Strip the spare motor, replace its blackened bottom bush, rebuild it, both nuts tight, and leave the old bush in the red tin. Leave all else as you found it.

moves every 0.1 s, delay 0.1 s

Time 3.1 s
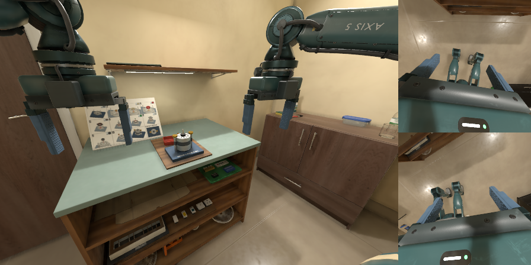C522 R545531334500600499595501530110e599492284 L451531311500600500595500530110e406489251 E482522

hold
B501499501
B504496504
B509491509
B515487514
B519482518
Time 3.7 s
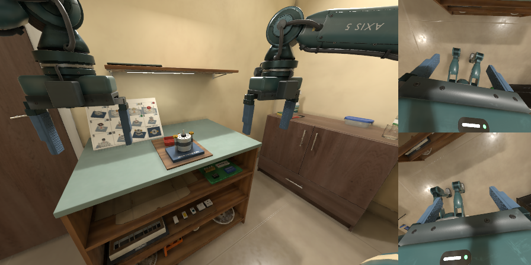C522 R545531334500600500595501530110e599492285 L451531311500600500595500530110e406489252 E482522

B523479522
B527475525
B531472529
B534469532
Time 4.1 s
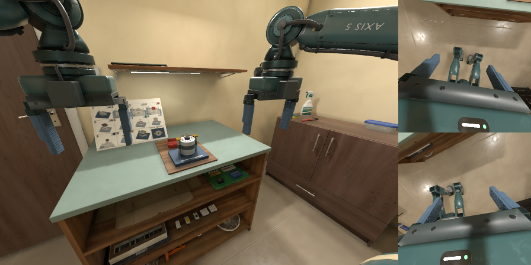C522 R545531334500600500595501530110e599492285 L451531311500600500595500530110e406489252 E482522

B537467535
B540465537
B541464538
B542463539
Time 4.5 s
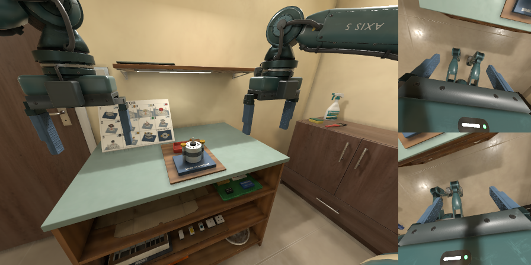C522 R545531334500600499595501530110e599492284 L451531311500600500595500530110e406489252 E482522

B543462540
B543462540
B542463540
B541464538
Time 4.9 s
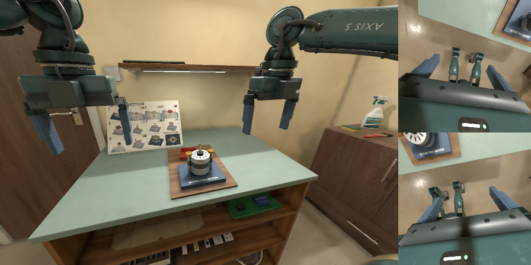C522 R545531334500600499595501530110e599492284 L451531311500600500595500530110e406489251 E482522

B540465537
B537467535
B534469532
B530472529
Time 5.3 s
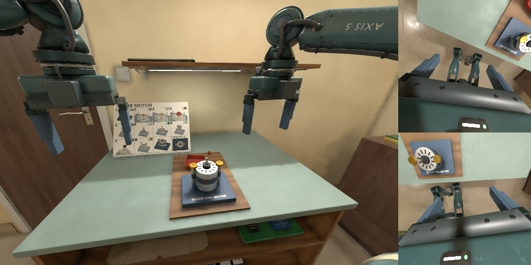C522 R545531334500600499595501530110e600492288 L451531311500600500595500530110e407489252 E482522

B527475526
B523479522
B519483518
B515487514
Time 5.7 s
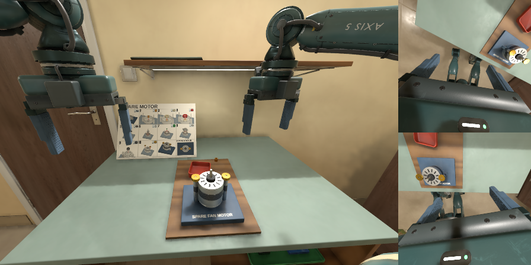C522 R545531334500600499595501530110e599492284 L451531311500600500595500530110e406489251 E482522

B510491509
B505495505
hold
hold
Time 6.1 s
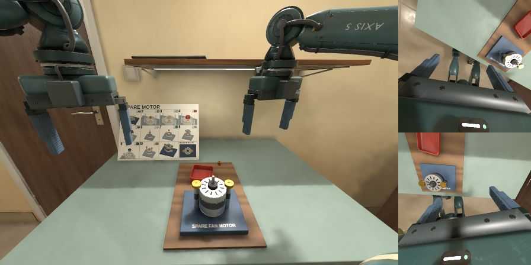C522 R545531334500600499595501530110e599492284 L451531311500600500595500530110e406489251 E482522

hold
hold
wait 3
R500501500e502496501 L500501500e498496500
Re503493501 Le497492501
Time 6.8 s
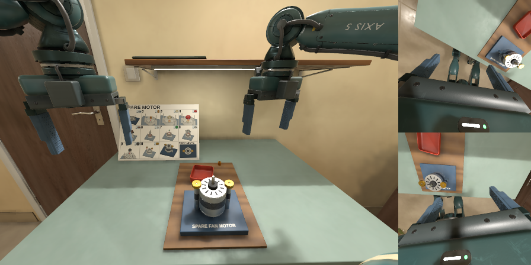C522 R545531334500600499595501530110e599492284 L451531311500600500595500530110e406489251 E482522

Re504491502 Le496490501
Re504491502 Le496490501
Re504490502 Le496489502
Re504488502 Le496487502
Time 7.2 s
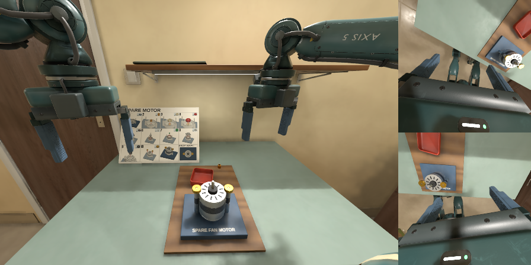C522 R545536334500600499595501530110e601494285 L451536311500600500595501530110e405490252 E482522

Re505487503 Le495485502
Re505486503 Le495484503
Re505485503 L500501500e496484503
Re504485503 Le496484504
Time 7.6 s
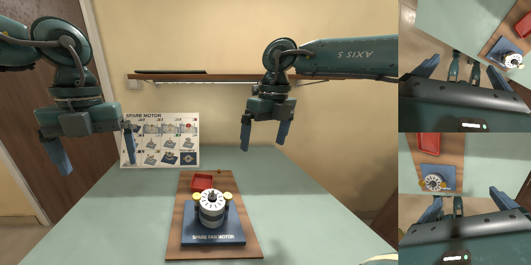C522 R545544334500600499595501530110e603496286 L451544311500600500595500530110e403492253 E482522

Re504485504 Le496484504
Re503485504 Le496484504
Re503485504 Le497484504
R500500501e502484504 L500500501e497484504
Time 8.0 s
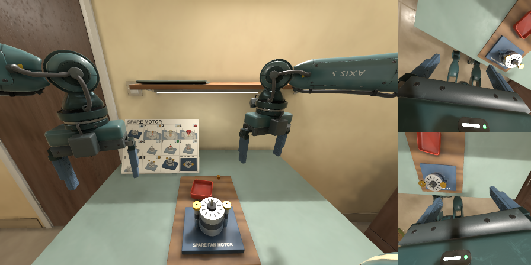C522 R545553334500600499595501530110e604499287 L451553311500600500596500530110e401494254 E482522

Re502484504 Le498484505
Re502485504 Le498485505
Re502488504 Le498487504
Re501489503 L500499500e498489503
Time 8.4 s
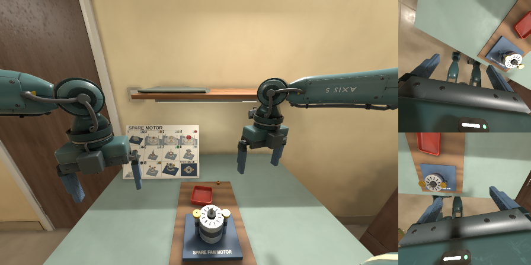C522 R545562334500600499595501530110e605502289 L451562311500600500596500530110e400496256 E482522

R499499500e501491502 Le499491503
Re501493502 Le499493502
hold
Re500496500 Le500496501
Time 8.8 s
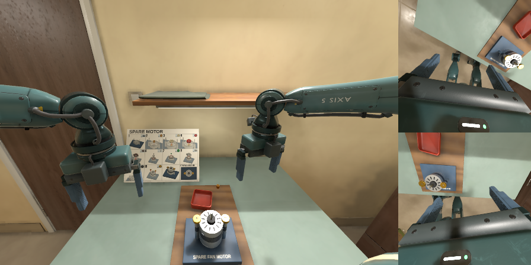C522 R545567334500600499595501530110e606503290 L451567311500600500595500530110e400498257 E482522

hold
hold
hold
hold
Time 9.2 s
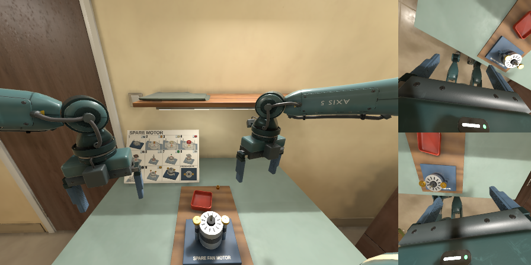C522 R545569334500600499595501530110e606503291 L451569311500600500595500530110e400498258 E482522

E499503
E491522
E478551
E466581
E460596
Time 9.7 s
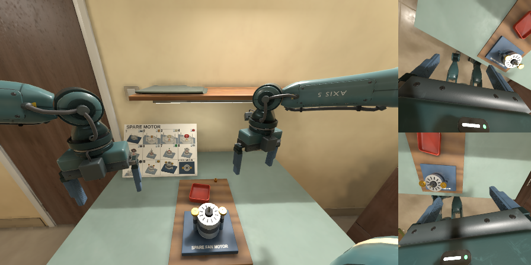C524 R543568335500600499595501532110e605502292 L450568310500600500595500531110e399497256 E481524

E463589
E474562
hold
hold
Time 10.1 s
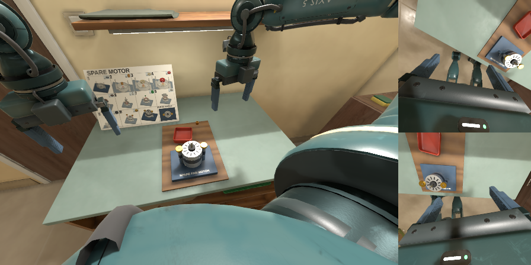C547 R525560344500600499588501547110e592495312 L437560304500600500588500547110e396489242 E472547

hold
hold
hold
hold
R498503498501515500460
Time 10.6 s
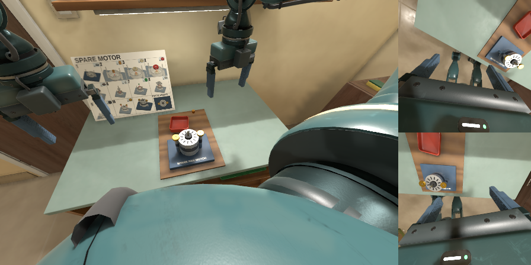C550 R523559345500600499587501549110e591494315 L435559304500600500587500549110e396489241 E471550

R496506497501531500460
R494509496501544500460
R493511495500551500460
R492511495500554500460
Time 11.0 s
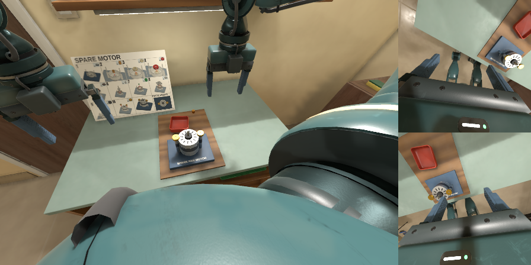C550 R521561344500600500599500513087e588491314 L435559304500600500587500549110e396489241 E471550

R492511495500555501460e489491500
R493511495501556501465e495501505
R493512495500555501500e497506508
R492511495500555501500e495504508
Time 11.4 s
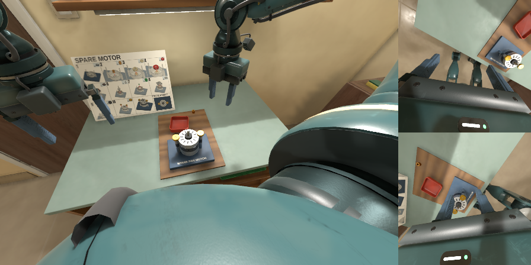C550 R518567342501600500572500431046e584487314 L435559304500600500587500549110e396489241 E471550

R492511494500555501500e494503507
R493511494501556500500e495504507
R493512495500556500500e495506508
R492511495500555501500e494505508
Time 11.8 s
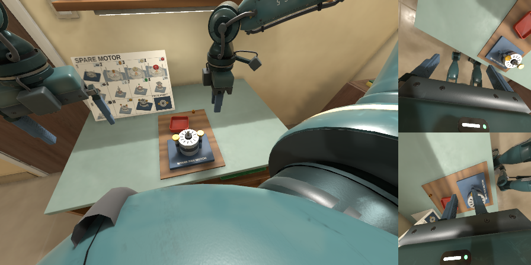C550 R515572339501600500501500400034e581488317 L435559304500600500587500549110e396489241 E471550

R492511495500555501500e494504507
R493511494500556501500e495505507
R493511495501556501500e495507508
R492511495500556501500e494506508
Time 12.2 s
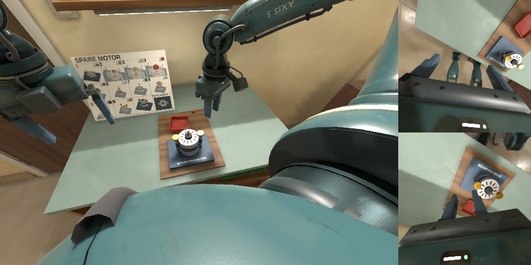C550 R512576337500600499436500423034e579490321 L435559304500600500587500549110e396489241 E471550

R492512495500555500500e493506509
R492511495500555500500e493507509
R493511495500556501500e494509509
R493511495500556501500e493506507
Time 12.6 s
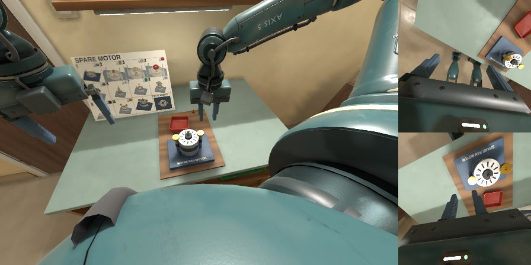C550 R508581335500600500400500502034e576493324 L435559304500600500587500549110e396489241 E471550

R493512495500556501500e492507508
R492511495500555500500e489503506
R492511495500554501500e490505507
R494509495500546501500e492503505
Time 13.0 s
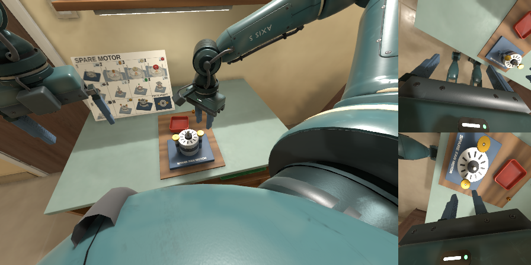C550 R505586333500600500432500573034e572495327 L435559304500600500587500549110e396489241 E471550

R496507496500535500500e492500503
R497504498500520500500
R499501500500508500500
R500500500
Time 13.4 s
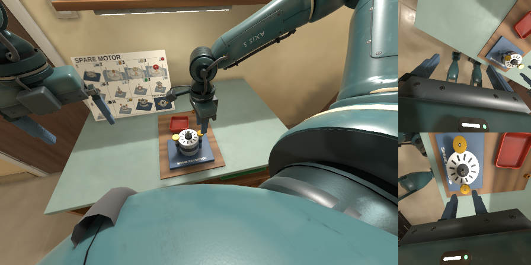C550 R503588332500600500468500595034e569496329 L435559304500600500587500549110e396489241 E471550

hold
R500500500
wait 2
R499509500500492500500
R498518500500486500500
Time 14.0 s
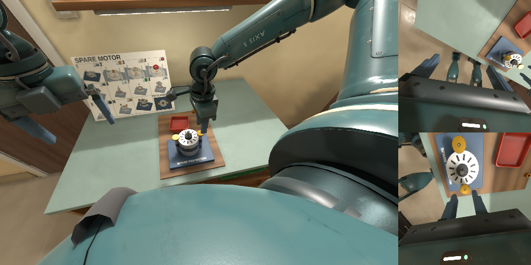C550 R504588332500600500468500595034e569496329 L435559304500600500587500549110e396489241 E471550

R498522500500488500500
R499518501500490500483
R500510500500473500500
R500503500500452500500e505510504
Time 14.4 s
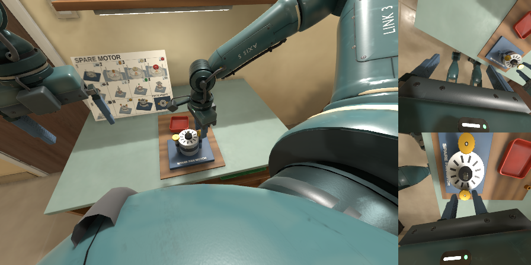C550 R503596332500600500453500588033e566499331 L435559304500600500587500549110e396489241 E471550

R500500499500441500500
R500500499500438499500e506511504
R501500499500438499492
R501500498500438499500
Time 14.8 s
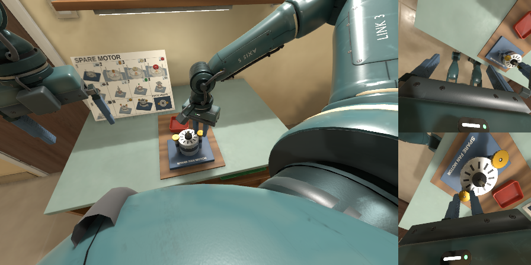C550 R503597332500600500405500530023e567503333 L435559304500600500587500549110e396489241 E471550

R501500498500437499500e504508503
R501500498500437499500
R502500499500438498500e504509503
R502500499500438498500
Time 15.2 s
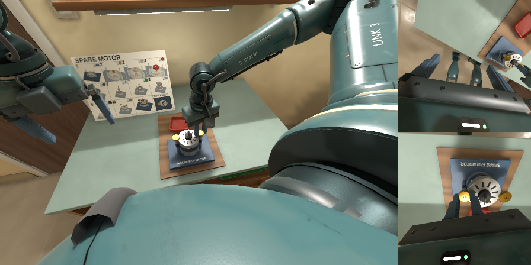C550 R502597332499600500417499444023e569506334 L435559304500600500587500549110e396489241 E471550

R502500499500437498500
R503500499500437498500e502505501
R503500499501437498500
R503500500501438499500e499497499
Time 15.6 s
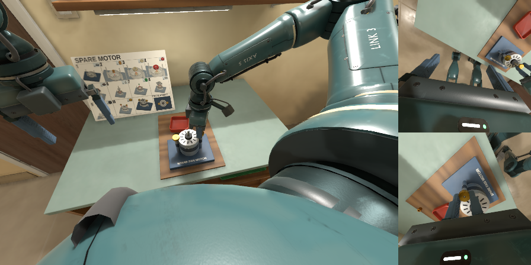C550 R502597332499600499481499402023e571509335 L435559304500600500587500549110e396489241 E471550

R503500500500438499500
R503500500501437498500
R503500501501437498500
R502500501501438498500
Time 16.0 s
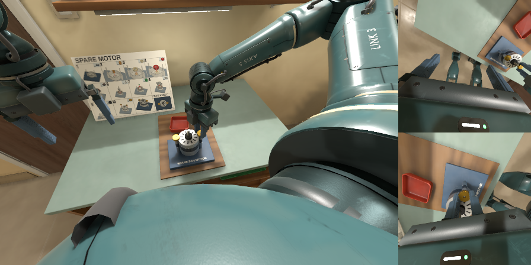C550 R502597332499600500573500432023e571509335 L435559304500600500587500549110e396489241 E471550

R502500501500438498500e499497499
R502499501500437498500
R502499501501437498500
R501499501501438499500
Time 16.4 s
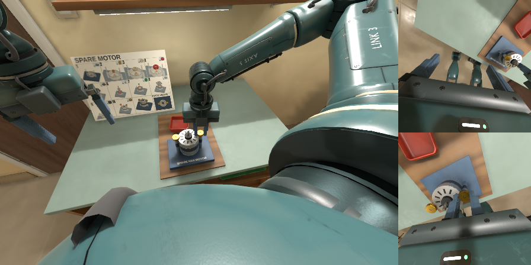C550 R503596332499600500599501515023e571508335 L435559304500600500587500549110e396489241 E471550

R501499501501438499500
R501499501501446499510e497495499
R500499501501487499509
R500500501500533499500
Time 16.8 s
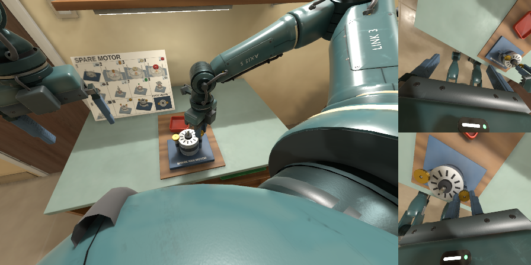C550 R503597332499600500553501585026e571508334 L435559304500600500587500549110e396489241 E471550

R500500500500558500500
R500500500500563500500
R500500499500562501500e496494498
R500500500500562501500
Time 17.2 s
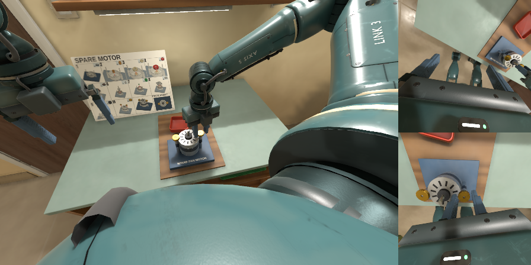C550 R503597332500600500593500536032e568504334 L435559304500600500587500549110e396489241 E471550

R500500500500562501500
R500500500500563500500
R500500500500562500500e495492497
R500500500500563501500e500499499
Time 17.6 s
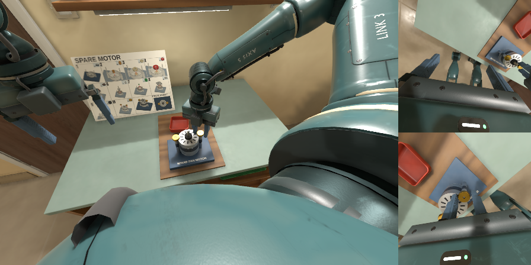C550 R503597332500600500586500449032e566501333 L435559304500600500587500549110e396489241 E471550

R500500500500562501500e502503501
R500500500500562501500
R500500500500562500500e500500500
R500500499500563500500e502502501
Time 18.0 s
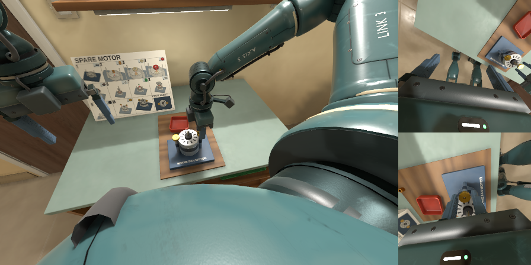C550 R503597332500600500514500401032e566500332 L435559304500600500587500549110e396489241 E471550

R500500500500563501500
R500500500500562501500e500499499
R500500500500562500500e501503501
R500500500500562500500
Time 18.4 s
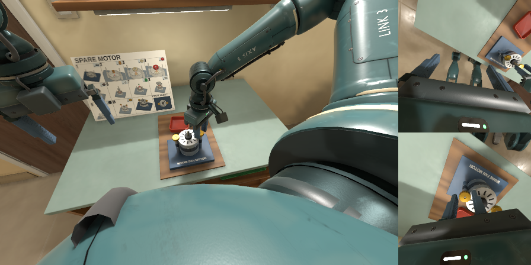C550 R503597332500600500431499428032e566500332 L435559304500600500587500549110e396489241 E471550

R500500500500562501500e500500500
R500500500500562501500e502502500
R500500500500563500500
R500500500500563500500e500502501
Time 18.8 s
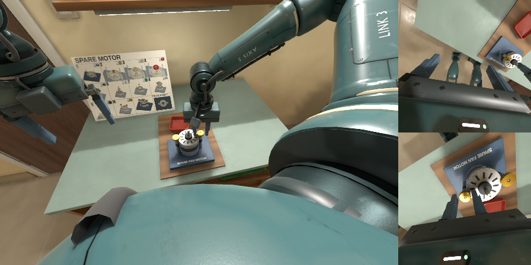C550 R503597332499600500400499509032e567501332 L435559304500600500587500549110e396489241 E471550

R500499500500562500500
R501500500500554501485e500498499
R500500500500512500500
R500500500500467499500e504507503
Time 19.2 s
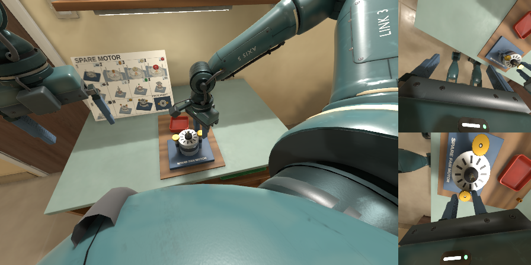C550 R503597332500600500442500581029e566500332 L435559304500600500587500549110e396489241 E471550

R501500499500443499500
R501500499500438499500
R501500499500437499500e506510503
R501500499500437499490
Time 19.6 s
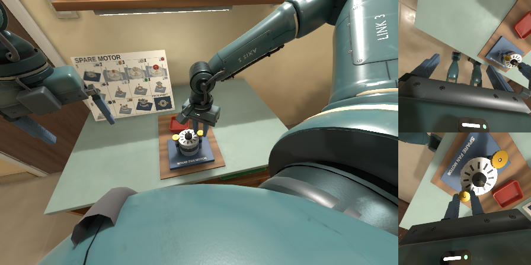C550 R503597332500600500405500531025e567502333 L435559304500600500587500549110e396489241 E471550

R501500499500437499500
R501500499500437498500e503508503
R502500499500437498500
R502500499500437498500
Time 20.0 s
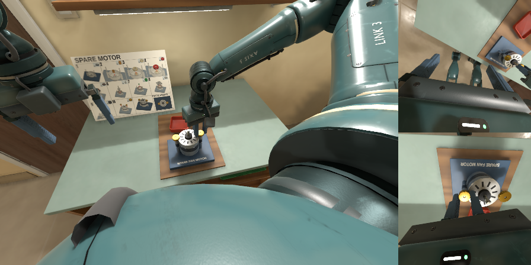C550 R503596332499600500411499454025e570506334 L435559304500600500587500549110e396489241 E471550

R502500499500437498500e502506502
R502500500500438498500
R502500500501437498500
R502500500501437499500e498496499
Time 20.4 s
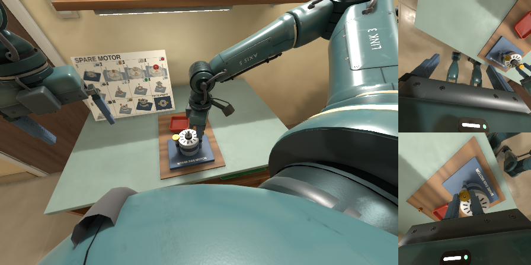C550 R502596332499600499491499400025e571509335 L435559304500600500587500549110e396489241 E471550

R502500500501437499500
R502500500501437499500
R502500501501437499500e503505501
R502500501501437499500e500501500
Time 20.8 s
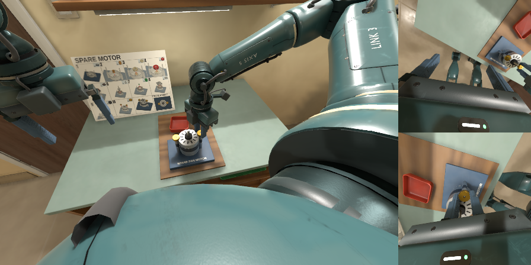C550 R503596332500600500573500431025e571508335 L435559304500600500587500549110e396489241 E471550

R502500501501437499500
R502500501501437499500
R501500501501437498500
R501500501501437498500
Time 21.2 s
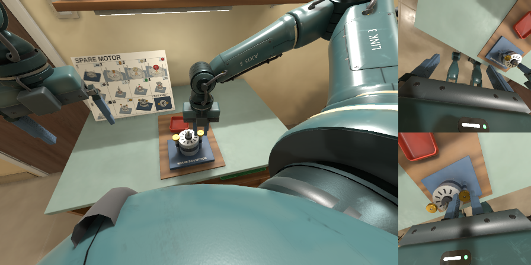C550 R503597332499600500600501503025e571509335 L435559304500600500587500549110e396489241 E471550

R501500501500437498500e497496499
R501500501500441498500
R501500501501462499500
hold
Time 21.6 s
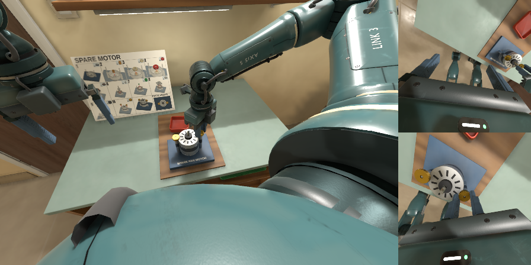C550 R503596332500600499551501586025e571508335 L435559304500600500587500549110e396489241 E471550

hold
R500500500501500499500
hold
hold
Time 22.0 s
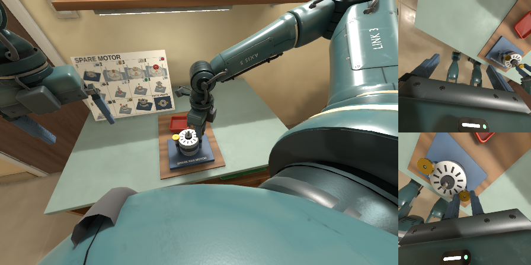C550 R503596332499600500540501592025e571508335 L435559304500600500587500549110e396489241 E471550

R501500500501525500510
R501500500501550500508
R500500500500562500500
R499500500500562501500
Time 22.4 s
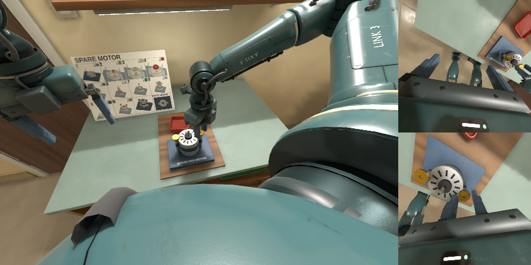C550 R503596332500600500569500573033e570507334 L435559304500600500587500549110e396489241 E471550

R500500501500562501500
R500500500500562501500e496493498
R500500500500563500500
R500500500500563500500
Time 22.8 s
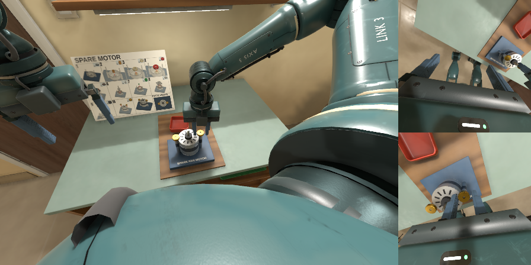C550 R503596332500600500600500492033e568503333 L435559304500600500587500549110e396489241 E471550

R500500500500562501500
R500500500500562501500e498496498
R500500499500563501500e502504501
R500500500500563501500
